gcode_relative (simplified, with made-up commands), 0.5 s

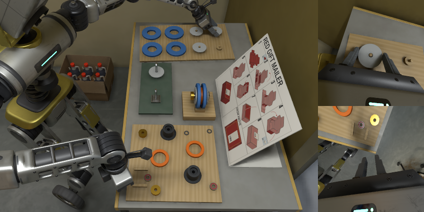R 478 -202 142, 0 0 -100, 82 -57 0, 23. L 469 744 28, 63 29 -72, 42 -91 0, 69. Base. Camera 708 -418 909, -26 54 -80, 90 44 0

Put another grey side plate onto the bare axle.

T2 G91 G1 X-4.3 Y-19.0 Z36.5 A0.0 B0.0 C-4.0 S60.9
